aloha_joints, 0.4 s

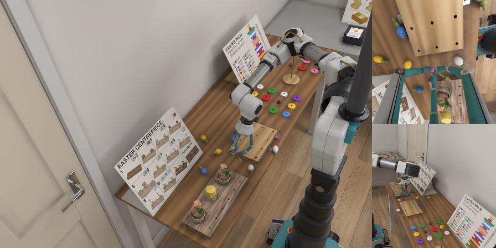R joints 85 41 -110 116 -112 61 122, 416 -62 73, 15 16 -98, -75 66 -1, 13, tips 0 -14 199, 11 6 198, -10 5 199. Torso joints 400. Base. Camera -103 916 1388, 45 -55 -70, -83 -55 -10
[1.490, 0.723, -1.912, 2.017, -1.952, 1.062, 2.122, 0.07, 0.000, -0.014, 0.199, 0.011, 0.006, 0.198, -0.010, 0.005, 0.199, 0.400, 0.000, 0.000, 0.000]

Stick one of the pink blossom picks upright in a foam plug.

[1.414, 0.643, -1.936, 1.869, -1.974, 0.971, 1.997, 0.00, 0.000, -0.007, 0.197, 0.007, 0.002, 0.196, -0.004, -0.001, 0.196, 0.400, 0.000, 0.000, 0.000]
